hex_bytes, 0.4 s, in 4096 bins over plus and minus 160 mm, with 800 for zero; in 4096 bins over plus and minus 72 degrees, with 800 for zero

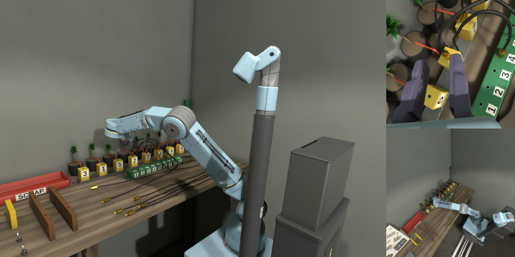R -288 338 1118, 15 50 85, 98 6 -21, 24. Base. Camera 510, 1 23 97, 100 -5 0

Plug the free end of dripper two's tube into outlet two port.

A05BC35DD79E7B0AC5AA3800800800
